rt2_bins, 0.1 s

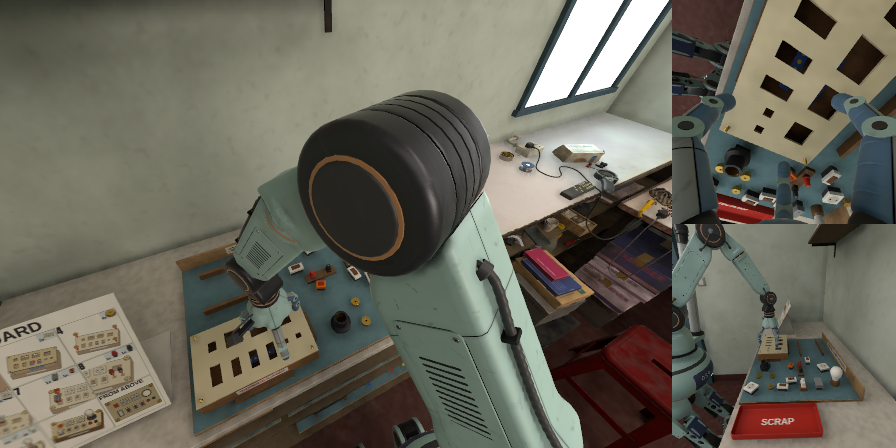R 361 212 107, 0 0 -100, 100 7 0, 118, tips 0 -67 146, 58 33 147, -58 34 147. Base. Camera 50 180 732, 67 -26 -70, -36 -93 0

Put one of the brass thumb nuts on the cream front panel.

0 129 118 128 128 128 130 71 128 129 128 126 126 128 130 126 128 128 128 128
